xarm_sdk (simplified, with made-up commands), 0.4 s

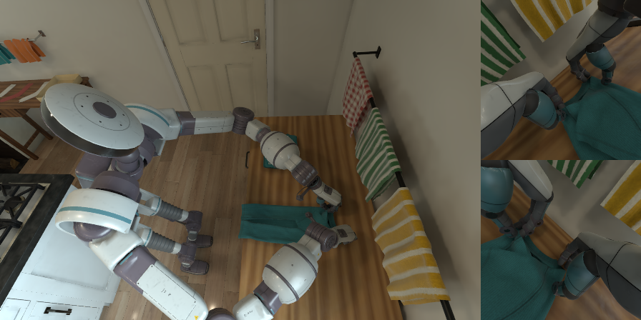R 882 -87 809, 3 1 -100, 95 30 3, 44, tips 21 26 153, 30 90 155, 6 90 155. L 852 52 836, 6 -2 -100, -96 26 -6, 0, tips 22 -54 150, 29 -71 154, 6 -68 153. Base. Camera 610 -421 1886, -14 57 -81, 99 8 -12
right.set_servo_cartesian([882.3, -87.2, 808.6, 178.3, -0.2, 107.3])
right.set_gripper_position(313)
right.move_thumb(21.0, 25.9, 153.0)
right.move_index(30.0, 90.1, 155.0)
right.move_middle(6.0, 90.4, 154.6)
left.set_servo_cartesian([851.9, 52.0, 836.5, -176.7, -0.2, -104.9])
left.set_gripper_position(0)
left.move_thumb(21.7, -53.7, 150.5)
left.move_index(29.1, -71.2, 153.6)
left.move_middle(6.1, -68.2, 152.6)
base.move(0.0, 0.0, 0.0)

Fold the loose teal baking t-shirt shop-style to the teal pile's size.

right.set_servo_cartesian([881.7, -86.6, 800.7, 178.3, -0.2, 107.3])
right.set_gripper_position(317)
right.move_thumb(21.2, 25.7, 153.1)
right.move_middle(6.1, 90.8, 154.6)
left.set_servo_cartesian([851.9, 52.0, 836.4, -176.7, -0.2, -104.9])
left.move_thumb(25.7, -80.6, 137.5)
left.move_index(28.9, -50.6, 144.9)
left.move_middle(6.7, -60.8, 149.1)
base.move(0.1, 0.0, 0.0)
